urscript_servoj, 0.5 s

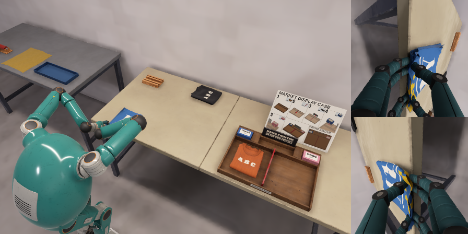R joints 119 39 -106 128 36 -88 -54, 491 -34 817, 74 0 -68, -68 -1 -74, 0, tips 0 -10 147, 12 6 148, -12 6 148. L joints 111 50 -100 134 -150 90 119, 486 80 816, 73 -1 -69, 69 0 73, 0, tips 0 10 147, 12 -6 148, -12 -6 148. Torso joints 386. Base. Camera -364 -969 2176, 61 35 -71, 49 -87 -1
servoj([2.0855, 0.6861, -1.8464, 2.2269, 0.6291, -1.5308, -0.9346]) # right
rq_move(255) # right
set_thumb([0.000, -0.010, 0.147]) # right
set_index([0.012, 0.006, 0.148]) # right
set_middle([-0.012, 0.006, 0.148]) # right
servoj([1.9299, 0.8669, -1.7431, 2.3382, -2.6143, 1.5682, 2.0795]) # left
rq_move(255) # left
set_thumb([0.000, 0.010, 0.147]) # left
set_index([0.012, -0.006, 0.148]) # left
set_middle([-0.012, -0.006, 0.148]) # left
set_torso([0.386])
set_base([0.000, 0.000, 0.0000])

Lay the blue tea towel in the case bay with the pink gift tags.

servoj([2.1855, 0.7605, -1.7836, 2.2379, 0.7933, -1.4654, -1.0218]) # right
rq_move(254) # right
set_thumb([0.000, 0.005, 0.140]) # right
set_index([0.012, -0.004, 0.143]) # right
set_middle([-0.012, -0.005, 0.143]) # right
servoj([2.0136, 0.9361, -1.6522, 2.3503, -2.4335, 1.5266, 1.9943]) # left
set_thumb([0.000, -0.005, 0.140]) # left
set_index([0.012, 0.006, 0.143]) # left
set_middle([-0.012, 0.006, 0.143]) # left
